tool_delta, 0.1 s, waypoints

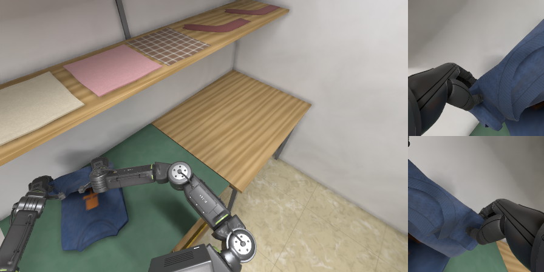R -462 787 479, -23 92 32, -45 -39 80, 6, tips 20 35 103, 16 55 106, 4 51 105, -11 46 101, -23 49 92. L -637 786 390, -22 92 33, 45 39 -80, 7, tips 12 -33 103, 18 -53 105, 3 -52 105, -11 -50 103, -23 -49 92. Base. Camera 1766, 2 75 66, 100 -2 0

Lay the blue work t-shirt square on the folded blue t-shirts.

R503487505507499501494t496519490i500483494m500494498r500499499l500501500 L498514505493500501493t504479490i499513495m500506497r500502499l500500500 B500501500
